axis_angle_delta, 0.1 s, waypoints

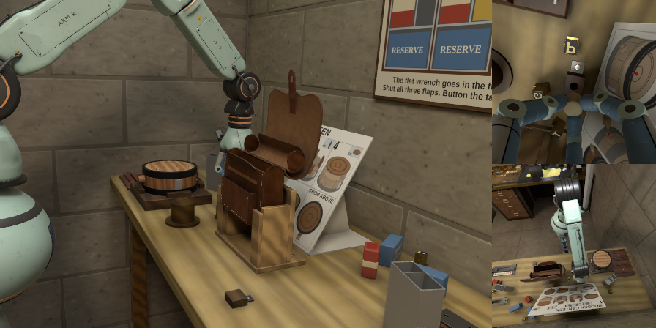R 519 -56 74, -1 0 -100, 87 -50 -1, 16, tips 0 -18 145, 13 8 144, -13 8 144. Base. Camera -121 -909 377, 60 77 -23, 79 -61 4

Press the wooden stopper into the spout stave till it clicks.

position: -0.8 0.6 4.0; rotation: -0.86 0.12 -0.49 0.6; gripper: 0.2; thumb: 0.0 1.6 -0.8; index: -2.0 -1.2 -1.4; middle: 2.0 -1.2 -1.3
base: -0.1 0.0 0.0
